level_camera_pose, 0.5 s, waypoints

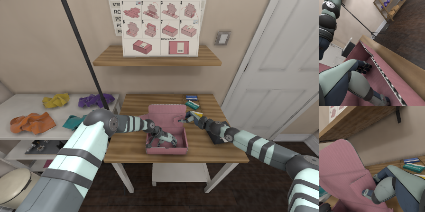R 116 521 473, -94 33 5, 5 -1 100, 2, tips 12 21 104, 17 35 103, 4 36 103, -10 38 100. L 43 663 382, 2 100 1, -100 2 -2, 81, tips 13 8 103, 17 -89 104, 3 -89 105, -11 -90 102. Base. Head 0 42. Camera 1455, 0 67 74, 100 0 0
R529630368406533505505499600002t500500500i500500500m500500500r500500500 L511666346502600501400502498081t500500500i500500500m500500500r500500500 B500500500 E500500

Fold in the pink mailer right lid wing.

R530630367406533505505500600004t500499500i500501500m500501499r500501500 L509668345500600500400500498070t503498501i500499500m500513502
